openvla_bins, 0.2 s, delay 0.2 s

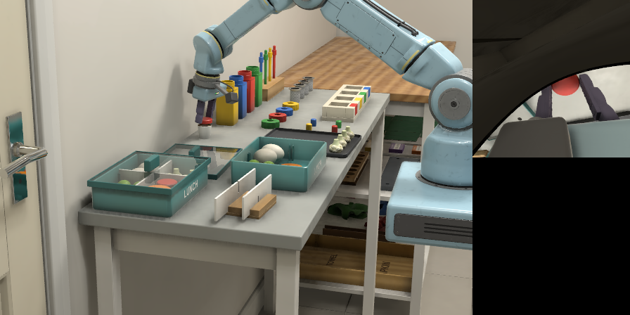R -92 -101 2021, -18 92 35, 48 -22 85, 40. Base. Camera 516, 0 -96 -28

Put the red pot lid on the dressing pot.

128 134 130 128 128 128 129 128 128 128
